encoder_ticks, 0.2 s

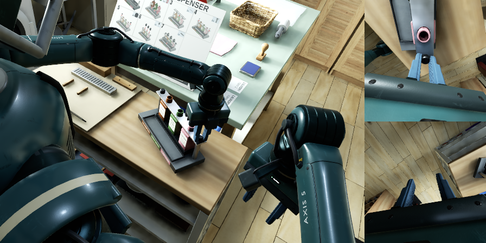R joints 102 76 -80 118 -77 108 -135, 359 -340 1075, 0 0 -100, 1 100 0, 46. L joints 82 -3 -83 60 79 -92 -54, 512 -69 925, 1 -1 -100, 89 -46 1, 17. Torso joints 390. Base. Camera 5 -396 1536, 57 46 -69, 73 -66 16
3207,2911,1141,3388,1176,3274,510,46,2981,2010,1102,2734,2949,1005,1429,17,390,0,0,2048

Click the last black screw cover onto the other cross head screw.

3206,2911,1140,3386,1175,3273,508,46,2973,2005,1099,2725,2944,1013,1425,0,390,0,0,2048
